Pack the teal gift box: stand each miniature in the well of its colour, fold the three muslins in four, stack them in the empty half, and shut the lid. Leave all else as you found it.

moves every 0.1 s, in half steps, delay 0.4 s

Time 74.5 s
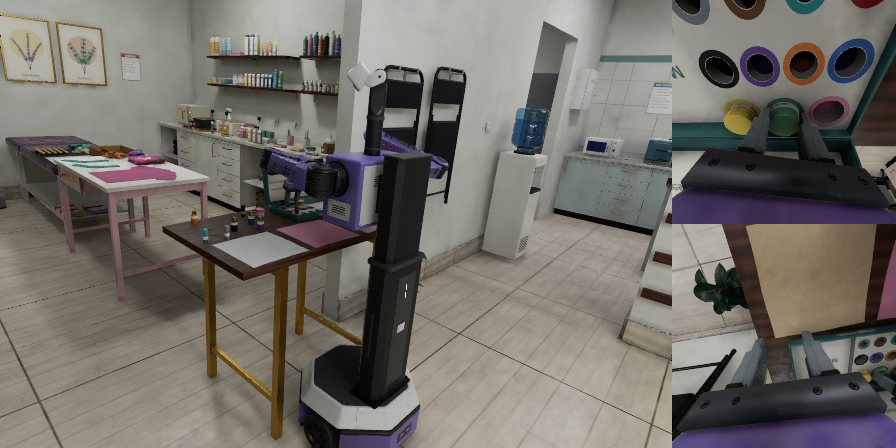C518 R552601740500600500432500427050e629576729 L458635733486596522415500447039e449567640

hold
hold
hold
hold
hold
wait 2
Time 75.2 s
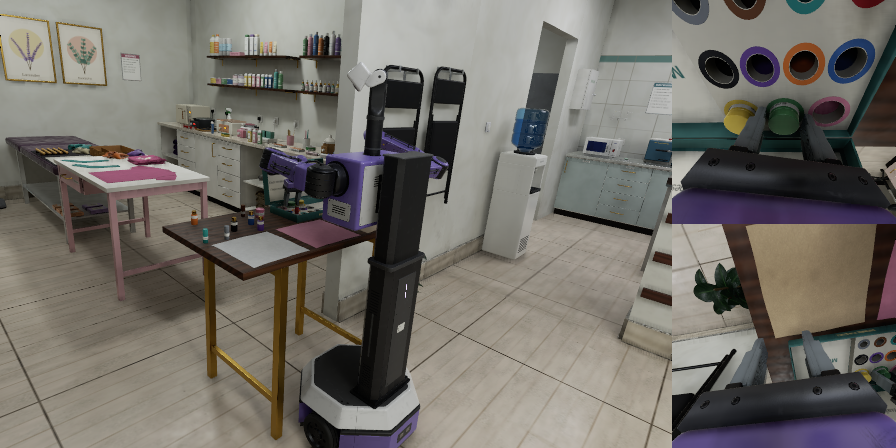C518 R552601740500600500432500427050e629576729 L458635733486596523415500447049e449567640

L498486499
L498470499e497488496
L498448499e497480496
L497434494500500500504e493474492
L485436474
L467448451500500500509
L448468424e440470429
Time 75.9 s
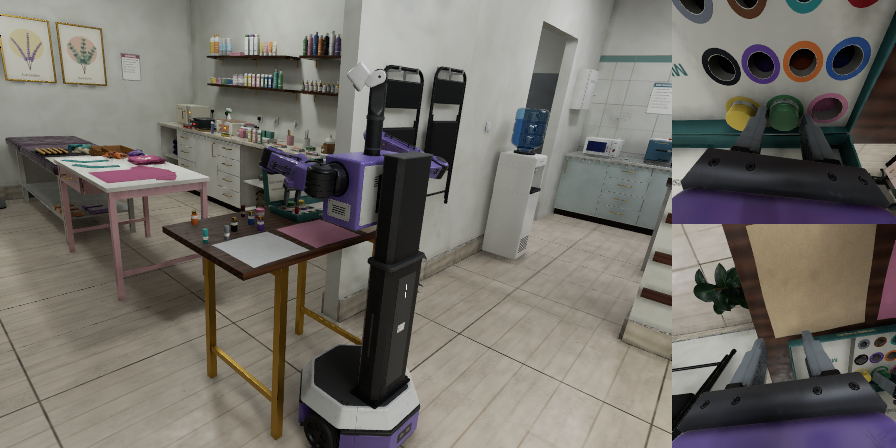C518 R552601740500600500432500427050e629576729 L458633733486596523415500447047e448566640

L434482408498498499503e433482414
L423492402498496499500e434486403
L416498403498490499500e442490405
L409502408497484501500e452492408
L405506415497478501500e460500417
